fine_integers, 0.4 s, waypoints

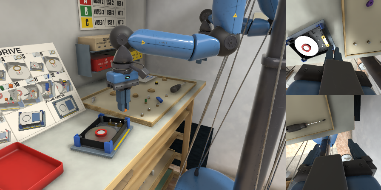R 220 -226 152, 0 0 -100, -6 -100 0, 94. L 325 389 81, 0 0 -100, -35 -94 0, 9. Base. Camera -31 899 360, 45 -82 -36, -87 -49 2
22027,-22604,15247,31377,-894,-13,9400,32497,38915,8091,30864,-5649,52,887,0,0,0

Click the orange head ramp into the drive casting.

22026,-22615,15229,31371,-893,-18,9400,30931,45011,7680,31272,2925,-44,0,18,-12,-1
